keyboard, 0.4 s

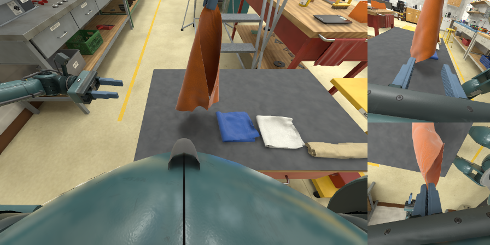R 57 87 377, -25 96 -14, 48 0 -88, 2. L -224 306 356, 100 10 0, 0 0 -100, 49. Base. Head 0 54. Camera 1299, 0 81 58, 100 0 0

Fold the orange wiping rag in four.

R> a3 r1 s3 k5 e14 l1 x2
